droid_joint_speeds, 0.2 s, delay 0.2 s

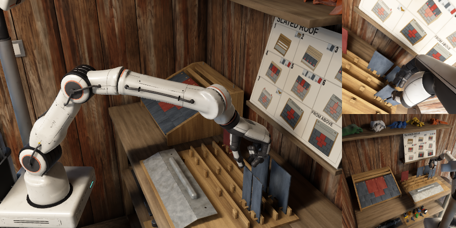R joints 10 30 70 10 59 -60, 790 -36 213, 1 1 -100, 92 39 1, 19, tips 21 46 177, 34 86 178, 9 86 178, -14 57 94, -31 55 84. Torso joints 463. Base. Camera 647 -1070 928, -9 88 -46, 100 8 -4

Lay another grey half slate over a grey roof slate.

[0.00, 0.00, 0.00, 0.01, -0.01, 0.00, 0.86, 0.000, 0.000, 0.000, 0.000, 0.000, 0.000, 0.000, 0.000, 0.000, 0.000, 0.000, 0.000, 0.000, 0.000, 0.000, 0.000, 0.000, 0.000, 0.00]
